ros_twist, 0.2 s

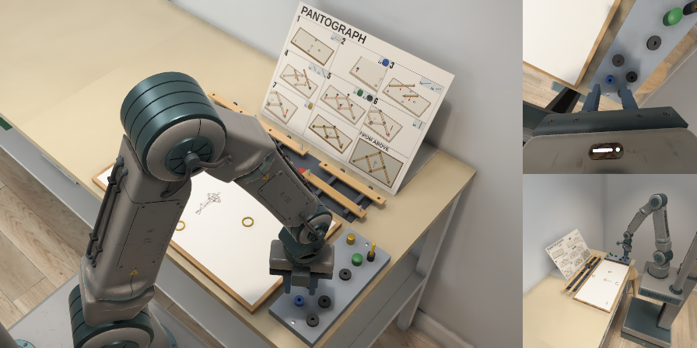R 366 -130 879, 0 0 -100, 57 -82 0, 35. Camera -96 -452 1853, 49 44 -76, 65 -76 -2

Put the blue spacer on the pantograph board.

twist: {linear: {x: 0.001, y: -0.001, z: -0.064}, angular: {x: 0.00, y: 0.00, z: 0.00}}
gripper: {position: 0.035}
